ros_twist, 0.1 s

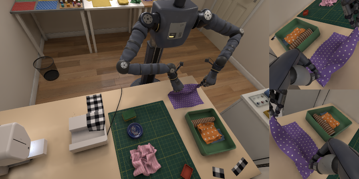R 402 -28 867, -20 19 -96, 91 41 -10, 0, tips 14 40 126, 17 51 125, 6 45 63, -10 43 56, -22 42 51. L 410 193 868, -20 -18 -96, -88 47 9, 0, tips 13 -42 125, 16 -53 126, 6 -45 62, -10 -43 56, -22 -42 51. Base. Camera 874 -573 1677, -54 23 -81, 28 96 8

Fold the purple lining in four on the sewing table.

right_twist: {linear: {x: -0.054, y: -0.001, z: -0.045}, angular: {x: -0.01, y: 0.04, z: 0.00}}
right_gripper: {position: 0.000}
right_thumb: {thumb_x: 0.000, thumb_y: 0.000, thumb_z: 0.000}
right_index: {index_x: 0.000, index_y: 0.000, index_z: 0.000}
right_middle: {middle_x: 0.000, middle_y: 0.000, middle_z: 0.000}
right_ring: {ring_x: 0.000, ring_y: 0.000, ring_z: 0.000}
right_little: {little_x: 0.000, little_y: 0.000, little_z: 0.000}
left_twist: {linear: {x: -0.058, y: 0.004, z: -0.046}, angular: {x: 0.00, y: 0.12, z: 0.00}}
left_gripper: {position: 0.000}
left_thumb: {thumb_x: 0.000, thumb_y: 0.000, thumb_z: 0.000}
left_index: {index_x: 0.000, index_y: 0.000, index_z: 0.000}
left_middle: {middle_x: 0.000, middle_y: 0.000, middle_z: 0.000}
left_ring: {ring_x: 0.000, ring_y: 0.000, ring_z: 0.000}
left_little: {little_x: 0.000, little_y: 0.000, little_z: 0.000}
cmd_vel: {linear: {x: 0.000, y: 0.000}, angular: {z: 0.00}}
